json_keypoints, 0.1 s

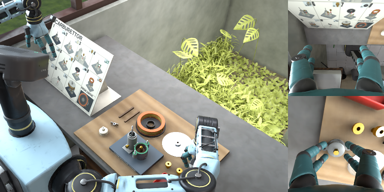R 530 -291 36, 0 0 -100, -29 96 0, 42, tips 19 -29 131, 19 29 131, -19 29 131, -19 -29 131. L 371 432 274, 0 0 -100, 0 -100 0, 112, tips 19 66 131, 19 -66 131, -19 -66 131, -19 66 131. Base. Camera -143 -593 1054, 55 48 -69, 69 -73 4
{"right": {"points": [530.3, -291.3, 156.4, 538.6, -321.2, 36.4, 520.9, -261.6, 36.4], "thumb": [19.0, -29.2, 130.6], "index": [18.6, 29.2, 131.0], "middle": [-18.6, 29.2, 131.1], "ring": [-18.6, -28.9, 130.9]}, "left": {"points": [371.3, 431.8, 394.5, 371.0, 365.8, 274.6, 371.0, 497.5, 274.4], "thumb": [18.6, 66.1, 131.0], "index": [18.6, -66.1, 131.0], "middle": [-18.6, -66.1, 131.0], "ring": [-18.6, 66.1, 131.0]}, "base": [0.0, 0.0, 0.000]}

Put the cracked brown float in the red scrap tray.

{"right": {"points": [518.9, -277.3, 184.2, 527.3, -295.5, 64.2, 509.3, -259.7, 64.2], "thumb": [19.0, -17.9, 130.6], "index": [18.6, 16.9, 131.0], "middle": [-18.6, 16.8, 131.1], "ring": [-18.6, -16.6, 131.0]}, "left": {"points": [371.0, 431.8, 394.5, 370.9, 365.8, 274.6, 370.9, 497.5, 274.5]}, "base": [0.0, -0.1, 0.000]}
